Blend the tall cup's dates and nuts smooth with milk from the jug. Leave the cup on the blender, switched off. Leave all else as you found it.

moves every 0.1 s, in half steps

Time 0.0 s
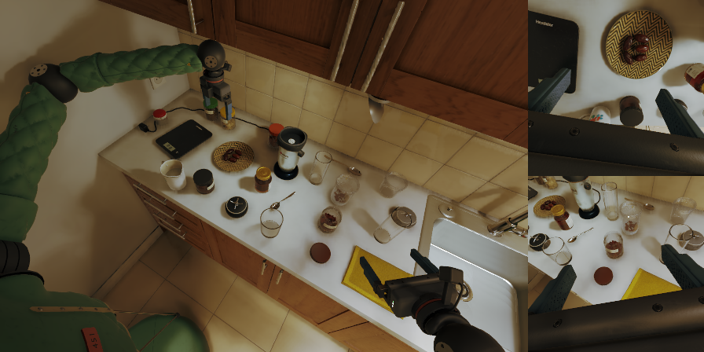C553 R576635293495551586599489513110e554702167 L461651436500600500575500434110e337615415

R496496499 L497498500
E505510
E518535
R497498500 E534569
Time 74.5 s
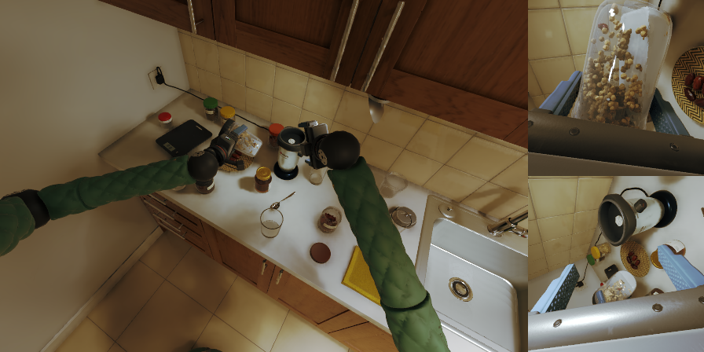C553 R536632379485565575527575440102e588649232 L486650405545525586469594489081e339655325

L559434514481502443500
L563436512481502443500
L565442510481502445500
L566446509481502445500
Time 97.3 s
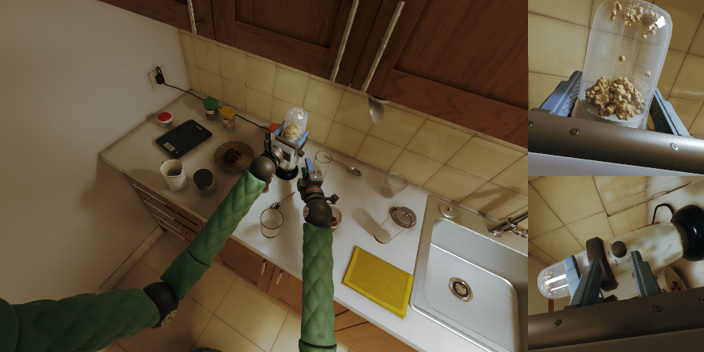C553 R545669389496510599491599490038e537692212 L535648415556485581582500443081e430694274

hold
hold
hold
hold
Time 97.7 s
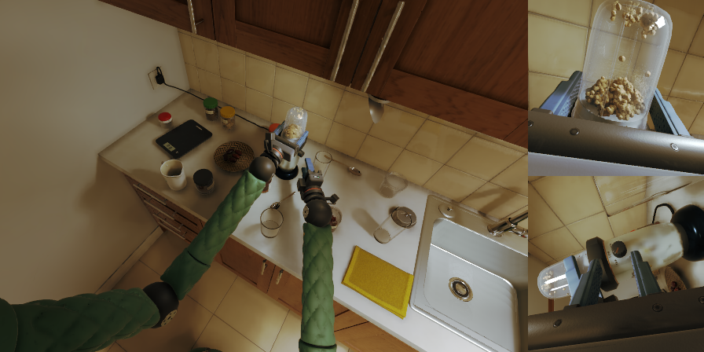C553 R545669389496510599491599490038e537692212 L535648415556485581582500443081e430694274

hold
hold
hold
hold
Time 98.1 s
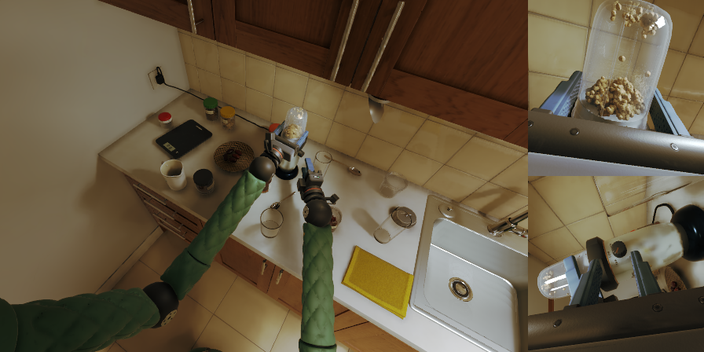C553 R545669389496510599491599490038e537692212 L535648415556485581582500443081e430694274

hold
hold
hold
hold
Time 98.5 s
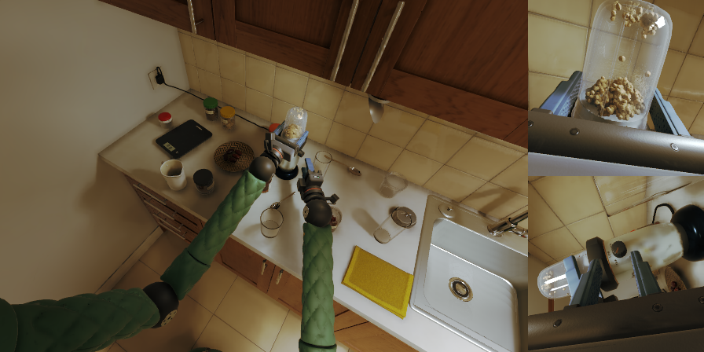C553 R545669389496510599491599490038e537692212 L535648415556485581582500443081e430694274

hold
hold
hold
hold
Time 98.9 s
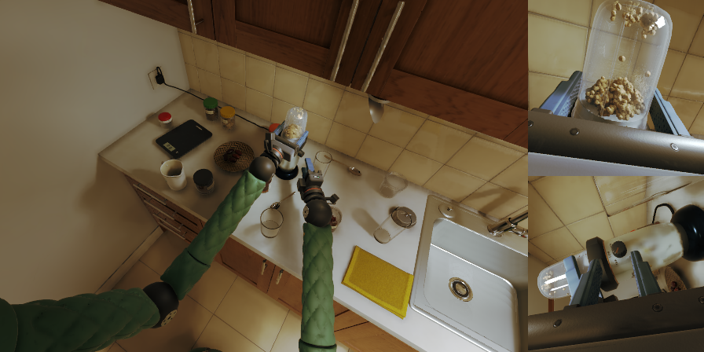C553 R545669389496510599491599490038e537692212 L535648415556485581582500443081e430694274

hold
hold
hold
hold
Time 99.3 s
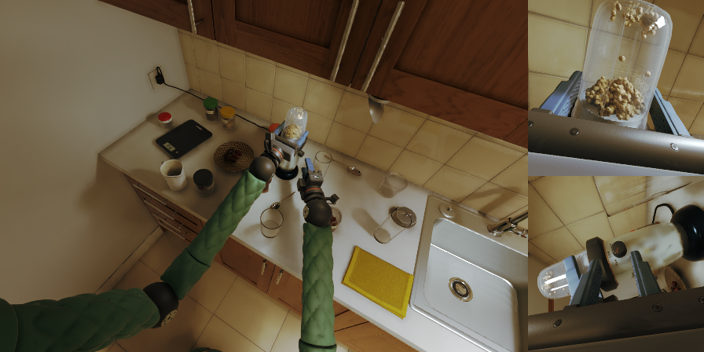C553 R545669389496510599491599490038e537692212 L535648415556485581582500443081e430694274

hold
hold
hold
hold
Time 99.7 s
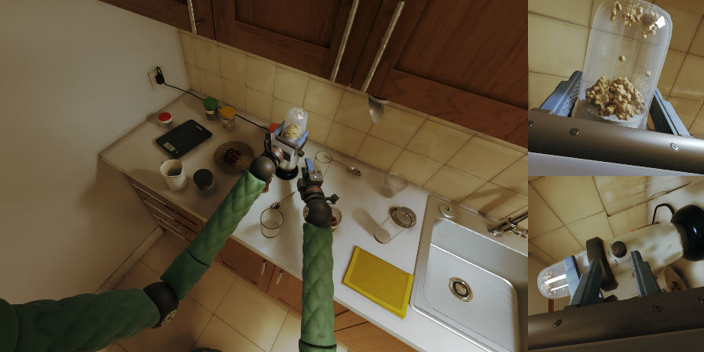C553 R545669389496510599491599490038e537692212 L535648415556485581582500443081e430694274

hold
hold
hold
hold
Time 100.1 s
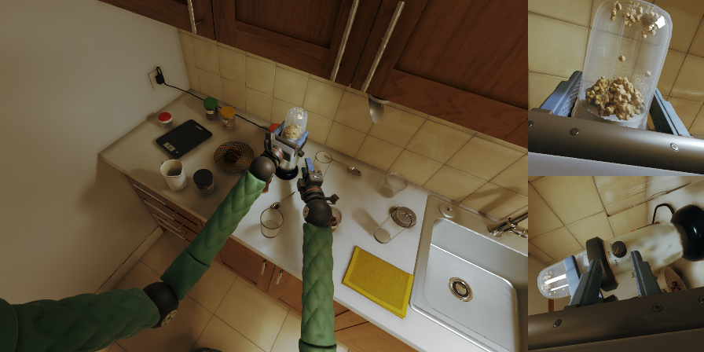C553 R545669389496510599491599490038e537692212 L535648415556485581582500443081e430694274

hold
hold
hold
hold
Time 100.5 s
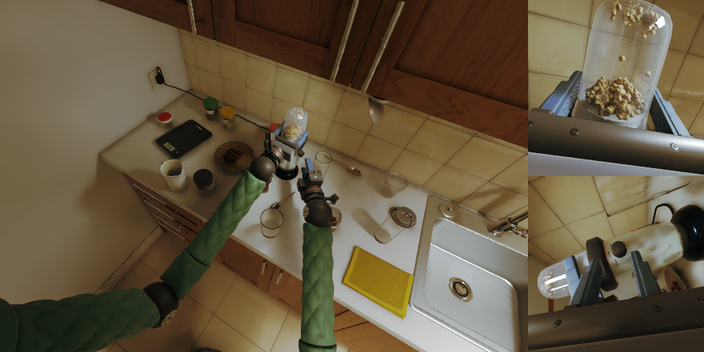C553 R545669389496510599491599490038e537692212 L535648415556485581582500443081e430694274

hold
hold
hold
hold
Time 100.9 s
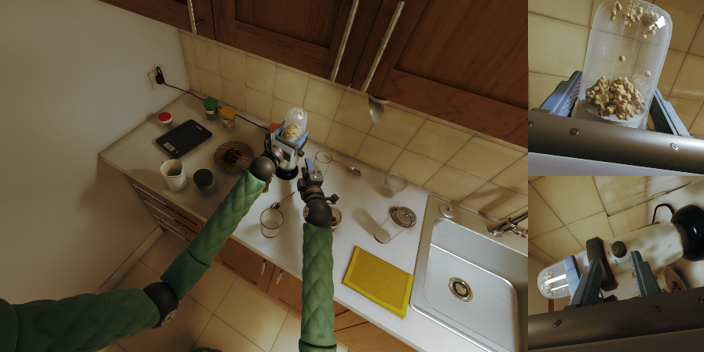C553 R545669389496510599491599490038e537692212 L535648415556485581582500443081e430694274

hold
hold
hold
hold
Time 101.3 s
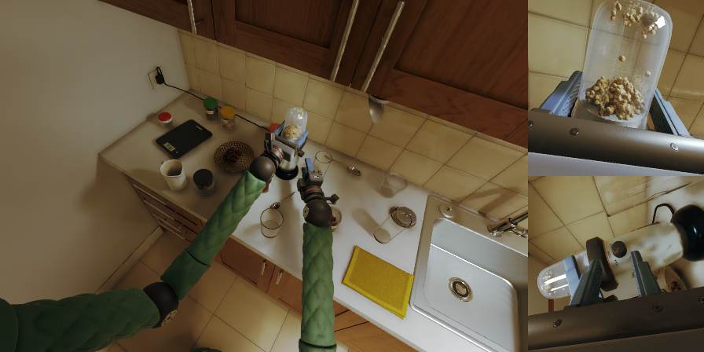C553 R545669389496510599491599490038e537692212 L535648415556485581582500443081e430694274

hold
hold
hold
L497496499
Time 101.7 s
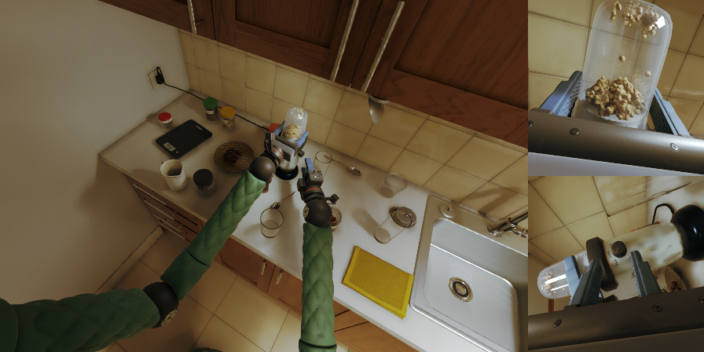C553 R545669389496510599491599490038e537692212 L535648415556485581582500443081e430694274

hold
hold
R497496497
hold
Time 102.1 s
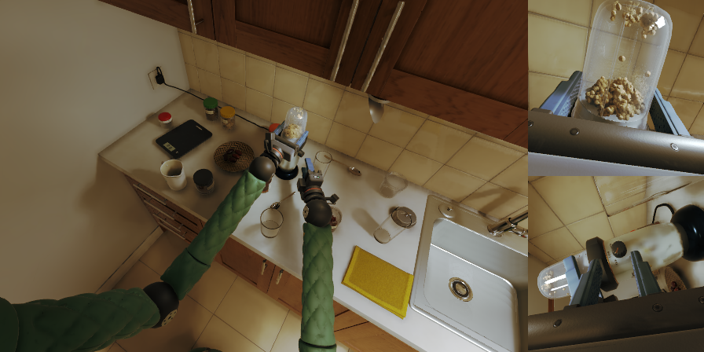C553 R545669389496510599491599490038e536692212 L535648415556485581582500443081e430694274

hold
hold
hold
hold
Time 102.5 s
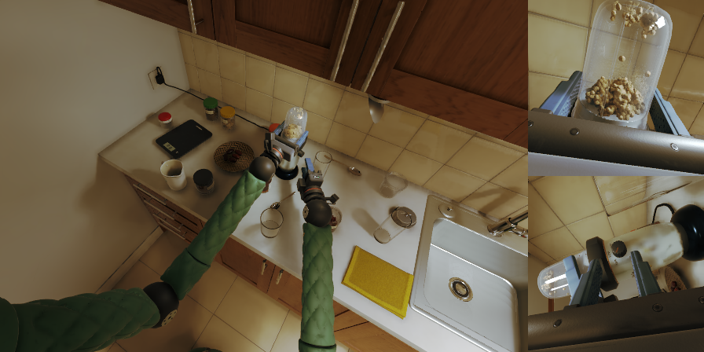C553 R545669389496510599491599490038e536692212 L535648415556485581582499443081e430694274

L499496496500500500523
hold
hold
L497496499
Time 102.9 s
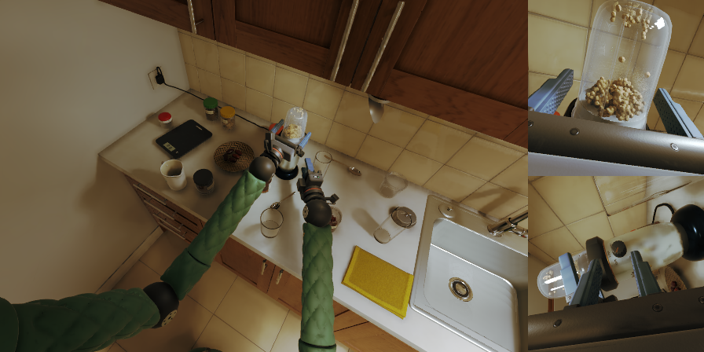C553 R545669389496510599491599490038e536692212 L535648415556485581582500443104e430694274

hold
hold
R498498501 L496498495
R497500505502502499500 L492502490
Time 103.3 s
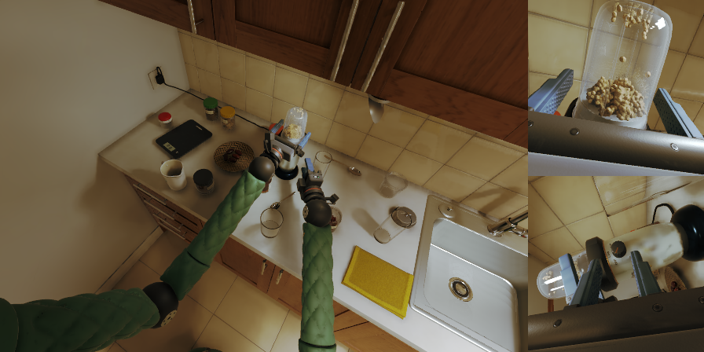C553 R545669390496510599491599490038e536692212 L534648414556485581582499443104e430695274

R496500514503504497500 L485506480
R496504527504504494500e470496536 L473506465
R496504537504504494500e461494547 L459498453
R497504541503504497500e465490552 L437486450
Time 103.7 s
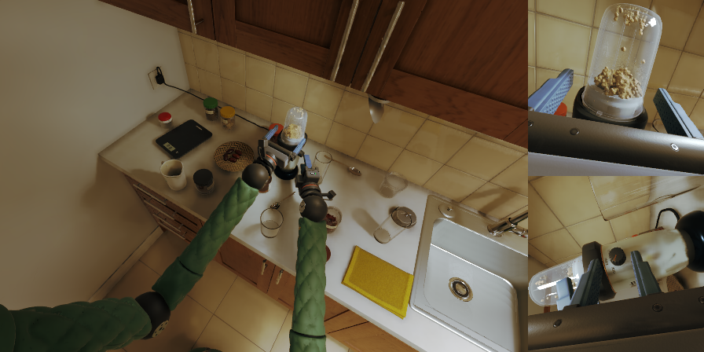C553 R545671396499507600494600493038e530693217 L528649407556486581582499443104e425698268

R496500539e475486551 L420472455
R498498532 L415462467502500499500
R499500523 L425460479
R501500515 L454470488
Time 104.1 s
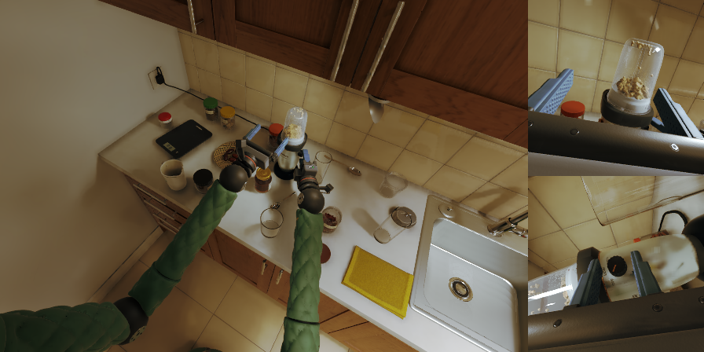C553 R544671403500507600494600493038e526691224 L511642401556485581582500443104e410701265

R502496506 L477480493
R502496499 L492492494
hold
hold
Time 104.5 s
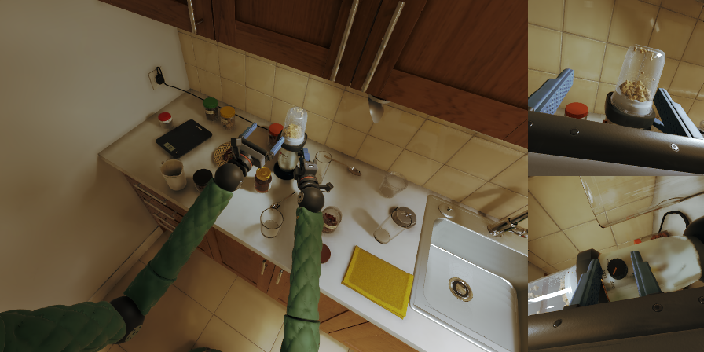C553 R545671404500507600494600493038e526690225 L509641400556485581582500443104e406701266

hold
R499496498502500499500
hold
L503498497
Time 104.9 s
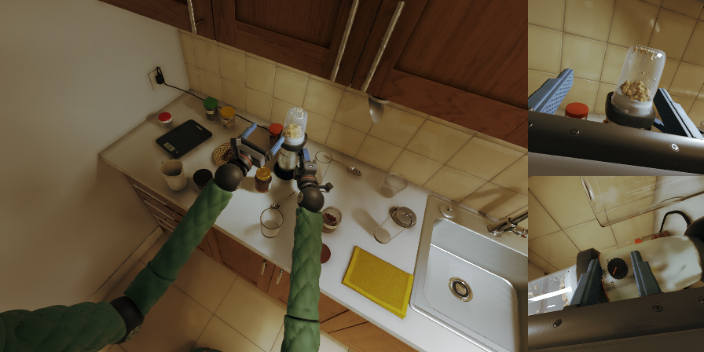C553 R545671404500506600494600494038e526690225 L509641400556485581582500443104e406701266

hold
hold
hold
hold
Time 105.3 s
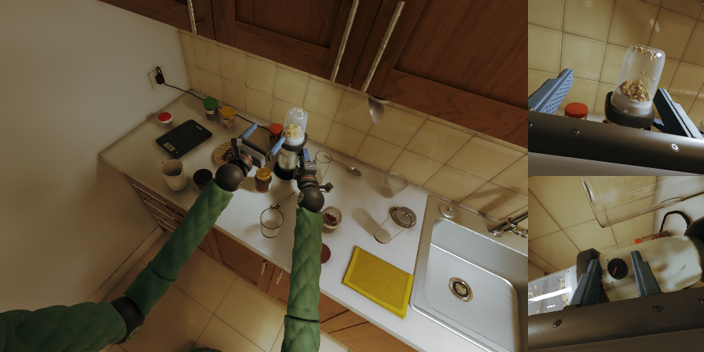C553 R545671404500506600494600494038e526690225 L510641400556485581582500443104e407701266

hold
hold
hold
hold
